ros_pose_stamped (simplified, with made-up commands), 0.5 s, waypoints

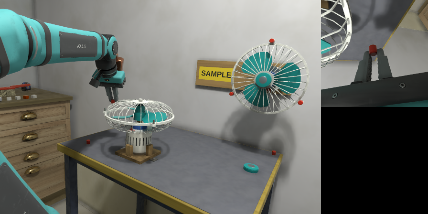R 378 160 1035, 45 25 -86, -47 88 1, 12. Camera -216 -491 1185, 80 56 -20, 58 -81 6
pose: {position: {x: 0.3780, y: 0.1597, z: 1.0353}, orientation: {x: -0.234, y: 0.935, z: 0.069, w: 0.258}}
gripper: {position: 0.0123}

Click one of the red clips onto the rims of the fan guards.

pose: {position: {x: 0.4698, y: 0.0329, z: 1.0776}, orientation: {x: -0.055, y: 0.964, z: 0.015, w: 0.261}}
gripper: {position: 0.0000}
